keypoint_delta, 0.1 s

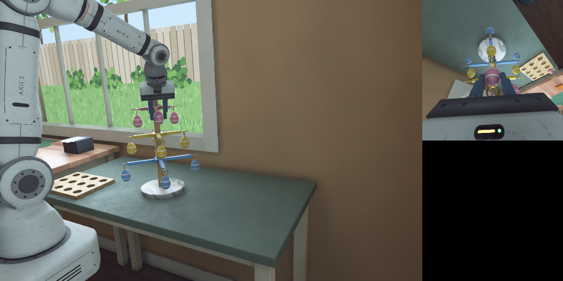R -194 157 1034, -10 93 36, -96 0 -28, 35. Camera 487, -1 24 97, 100 5 0

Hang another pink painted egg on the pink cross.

R499501504494500497505500501
